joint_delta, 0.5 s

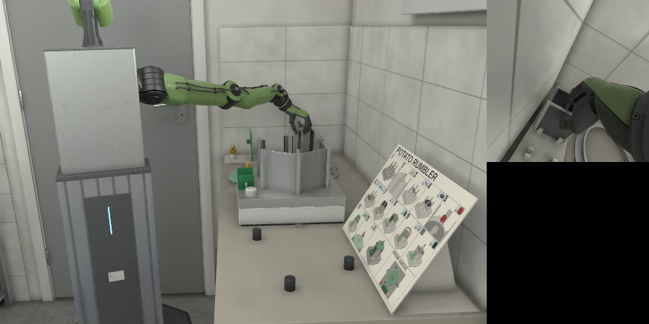R joints 54 61 19 -58 60, 375 -839 894, 11 -12 -99, -25 -96 9, 22, tips 15 28 125, 24 65 125, 6 65 125, -10 40 66. Torso joints 629. Base. Camera -1435 -57 1360, 92 -26 -30, -28 -96 -2

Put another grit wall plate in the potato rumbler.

R500500499501500483t500510500i500492500m500491500r500500500 B500500500
